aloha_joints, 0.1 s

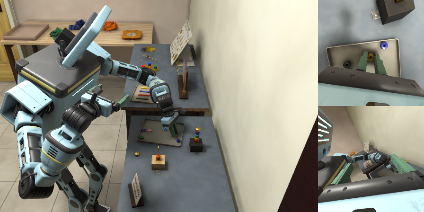R joints 77 45 -12 115 -55 67 -14, 411 -158 462, 5 100 -7, 99 -5 -14, 110. L joints 79 42 -67 101 -127 80 45, 558 210 22, 34 -6 -94, -15 -99 1, 20. Torso joints 450. Base. Camera 900 -931 1014, -30 77 -56, 93 37 1
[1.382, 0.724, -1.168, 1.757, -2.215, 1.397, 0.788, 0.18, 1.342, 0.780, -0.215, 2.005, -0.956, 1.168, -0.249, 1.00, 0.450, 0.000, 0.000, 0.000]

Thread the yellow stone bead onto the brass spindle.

[1.421, 0.715, -1.151, 1.779, -2.185, 1.451, 0.796, 0.00, 1.341, 0.780, -0.214, 2.005, -0.956, 1.169, -0.249, 1.00, 0.451, 0.000, 0.000, 0.000]
